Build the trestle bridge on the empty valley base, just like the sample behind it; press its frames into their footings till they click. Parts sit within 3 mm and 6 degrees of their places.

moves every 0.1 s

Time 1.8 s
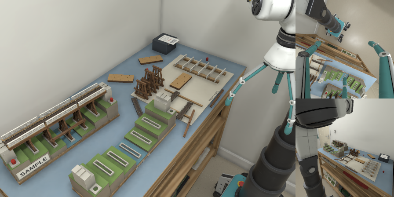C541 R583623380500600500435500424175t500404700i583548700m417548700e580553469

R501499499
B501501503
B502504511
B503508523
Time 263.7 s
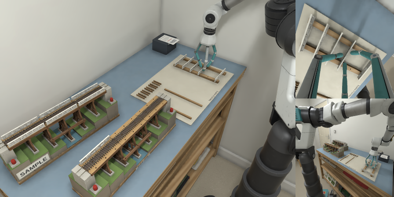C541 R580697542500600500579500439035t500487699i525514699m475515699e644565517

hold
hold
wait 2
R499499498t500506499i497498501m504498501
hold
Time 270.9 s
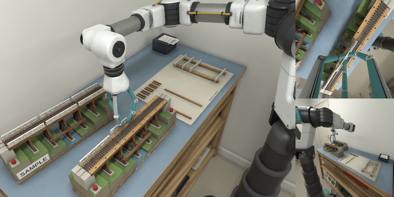C541 R478662405507600496580492441011t500497699i514508701m486508700e523594480

R500503498
R501502499
R502501499
R501501499
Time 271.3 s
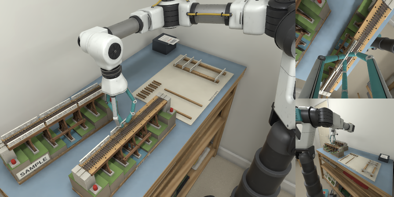C541 R478663405510599496581490442011t500497699i514508701m486508700e523595479

R501502499
R501503499
R501504499
R501504499
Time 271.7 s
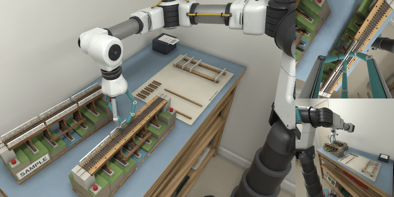C541 R478664405510599496581490442011t500497699i514508701m486508700e523595479

hold
hold
hold
hold
Rt500496500i504502500m496502500
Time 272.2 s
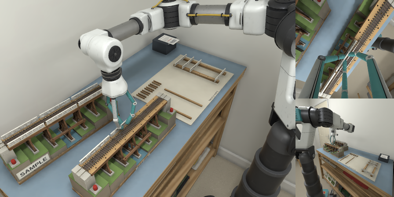C541 R478665405510599496581490442011t500497699i514508701m486507700e523595479

Rt500497499i503502499m497502499
Rt500497499i503502499m497502499
Rt500495500i504502500m496502500
Rt500493501i505503500m494503500
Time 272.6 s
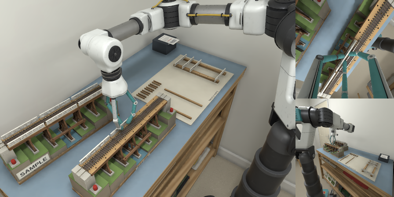C541 R478665405510599496581490442020t500492698i518511700m483510699e523595479

Rt500495502m494503501
Ri504502499m495504500
Ri504502499m497503500
Rm498502500
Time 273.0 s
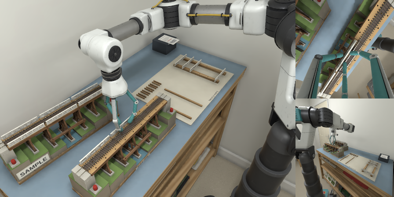C541 R478665405510599496581490442033t500487700i523514700m476514699e523595479

hold
hold
R502491500
R503484502
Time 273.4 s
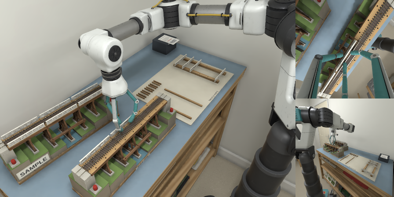C541 R478664405510599496581490442035t500487700i525515699m476515700e523595479

R509479511
R516480522
R525486536
R532492547
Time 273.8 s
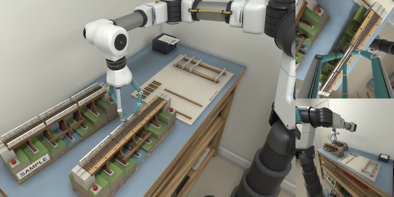C541 R483659412509600496581490442035t500487700i525515699m476515700e527593485

R537497555501500501500
R539500559
R541502561501500501500
R542504561
